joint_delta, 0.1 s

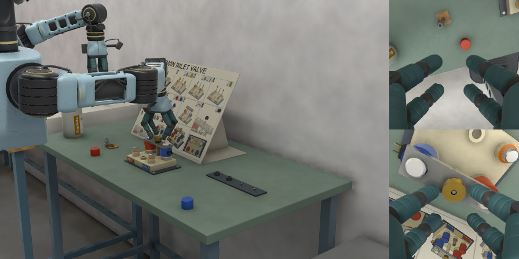R joints 87 -4 -89 58 -95 85 114, 529 76 871, 7 5 -100, -60 80 0, 30, tips 19 -23 131, 19 23 131, -19 22 131, -19 -23 131. L joints 114 69 -90 115 -73 106 -51, 402 284 1033, 0 0 -100, -17 -99 0, 24, tips 19 20 131, 19 -20 131, -19 -19 131, -19 19 131. Torso joints 623. Base. Camera -226 -1439 1354, 49 83 -27, 86 -51 -1

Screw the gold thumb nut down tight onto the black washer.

R497499506499525502128499t500500501i500500500m500500500r500500500 L500500500500500500500501t500500501i500500500m500500500r500500500 B500500500
